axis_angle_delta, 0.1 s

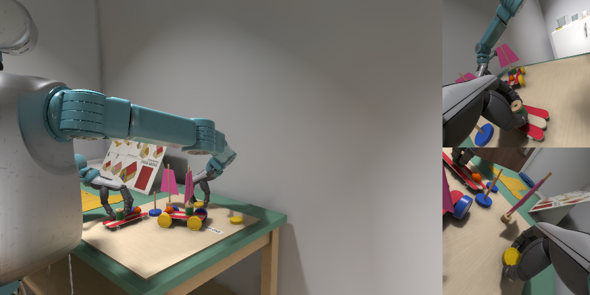R 600 -321 24, 0 0 -100, 36 93 0, 39, tips 15 19 124, 22 72 126, 3 73 125. L 375 -122 50, -17 -34 -93, -42 87 -24, 20, tips 15 -28 124, 22 -63 125, 4 -63 125. Base. Camera -543 -697 462, 95 24 -18, 25 -97 0

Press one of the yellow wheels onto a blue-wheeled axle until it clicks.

right position: 0.0 0.0 -0.1; rotation: -0.50 0.82 0.27 0.1; gripper: 2.4; thumb: 0.1 1.8 -0.3; index: -0.1 -1.2 -0.2; middle: 0.0 -0.6 -0.1
left position: 0.0 0.0 0.4; gripper: 0.5; thumb: 0.1 -1.2 -0.3; index: -0.1 0.8 -0.2; middle: 0.0 0.4 -0.1
base: 0.0 0.0 0.0
